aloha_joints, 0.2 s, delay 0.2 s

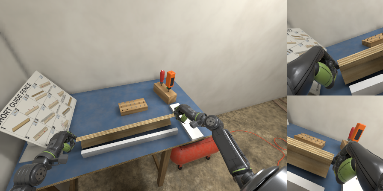R joints -7 30 24 93 76 -41 -27, 488 -431 875, 50 32 -80, 86 -15 48, 0, tips 21 44 80, 17 49 125, 6 44 74, -10 40 66, -23 39 60. L joints 18 19 -24 92 35 -31 12, 577 80 876, 36 -48 -80, -87 14 -48, 0, tips 21 -44 80, 17 -49 125, 6 -44 75, -10 -40 66, -22 -38 59. Torso joints 467. Base. Camera 99 -41 1447, 69 -35 -63, -45 -89 0
[0.311, 0.328, -0.424, 1.600, 0.617, -0.544, 0.203, 0.00, 0.021, -0.044, 0.080, 0.017, -0.049, 0.125, 0.006, -0.044, 0.075, -0.010, -0.040, 0.066, -0.022, -0.038, 0.059, -0.119, 0.525, 0.417, 1.621, 1.322, -0.707, -0.464, 0.00, 0.021, 0.044, 0.080, 0.017, 0.049, 0.125, 0.006, 0.044, 0.074, -0.010, 0.040, 0.066, -0.023, 0.039, 0.060, 0.467, 0.000, 0.000, 0.000]

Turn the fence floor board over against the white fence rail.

[0.224, 0.338, -0.423, 1.672, 0.599, -0.531, 0.213, 0.00, 0.021, -0.044, 0.081, 0.018, -0.044, 0.124, 0.006, -0.043, 0.075, -0.010, -0.040, 0.067, -0.022, -0.038, 0.060, -0.204, 0.486, 0.444, 1.685, 1.372, -0.701, -0.508, 0.00, 0.021, 0.045, 0.080, 0.016, 0.053, 0.126, 0.006, 0.044, 0.074, -0.010, 0.041, 0.066, -0.023, 0.039, 0.060, 0.467, 0.000, 0.000, 0.000]
